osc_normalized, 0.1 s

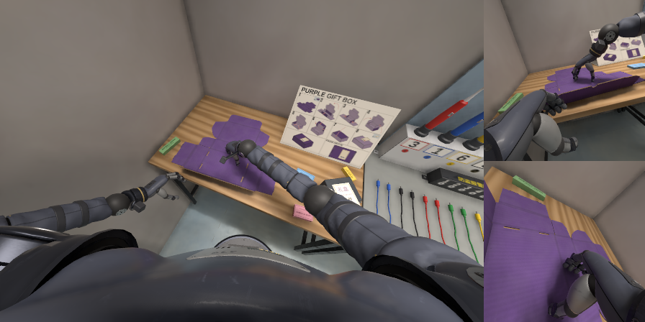R 560 90 17, 1 1 -100, 81 59 1, 76, tips 16 1 124, 21 92 125, 4 92 125, -12 93 122, -28 94 107. L 353 300 59, 13 -54 -83, -95 19 -26, 59, tips 15 -10 124, 21 -84 125, 4 -84 125, -12 -84 122, -28 -86 109. Base. Head 5 59. Camera 115 5 723, 52 5 -85, 9 -100 0

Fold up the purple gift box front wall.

[0.002, 0.002, -0.002, -0.011, 0.014, 0.010, -0.60, 0.000, 0.000, 0.000, 0.000, 0.000, 0.000, 0.000, 0.000, 0.000, 0.000, 0.000, 0.000, 0.000, 0.000, 0.000, 0.089, 0.057, -0.053, -0.001, -0.002, -0.028, -0.24, 0.000, 0.000, 0.000, 0.000, 0.000, 0.000, 0.000, 0.000, 0.000, 0.000, 0.000, 0.000, 0.000, 0.000, 0.000, 0.000, 0.000, 0.000, 0.000, 0.000]
